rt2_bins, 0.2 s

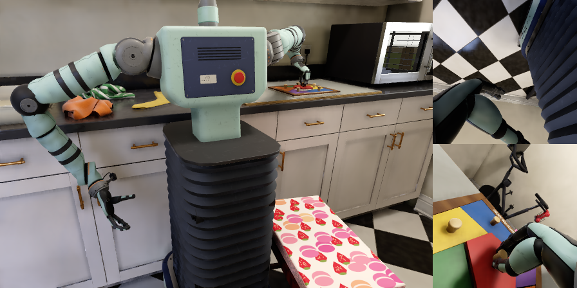R 387 -648 962, -4 0 -100, -100 -6 4, 7, tips 13 27 105, 18 48 106, 4 46 105. L -40 306 670, -59 -81 -3, 38 -31 87, 81, tips 13 10 103, 18 -89 104, 3 -89 105. Base. Camera -840 304 1201, 87 -32 -37, -35 -94 0

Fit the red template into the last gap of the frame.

0 127 129 127 122 130 130 255 128 128 128 128 128 128 128 128 128 128 128 128 128 128 128 0 128 128 128 128 128 128 128 128 128 128 128 128
